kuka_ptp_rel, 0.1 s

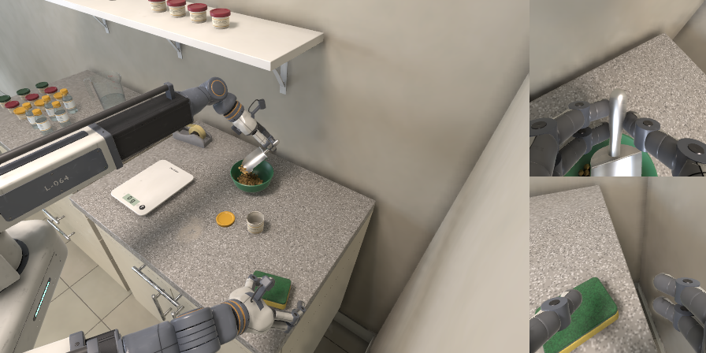R joints -19 78 20 28 -28 58, 619 89 92, 66 47 -58, 56 -83 -4, 64, tips 0 -41 145, 12 40 147, -12 40 147. L joints 42 90 190 35 -65 49, 669 552 146, 66 -10 -74, 7 -98 20, 7, tips 0 12 145, 12 -13 146, -12 -12 146. Torso joints 685. Camera 530 -238 735, 11 74 -67, 99 -15 0

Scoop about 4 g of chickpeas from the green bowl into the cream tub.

R: GRIP(63.4)
L: PTP_REL {A1 0.04, A2 -0.43, A3 -9.5, A4 0.86, A5 2.51, A6 -1.28}
L: GRIP(0.0)
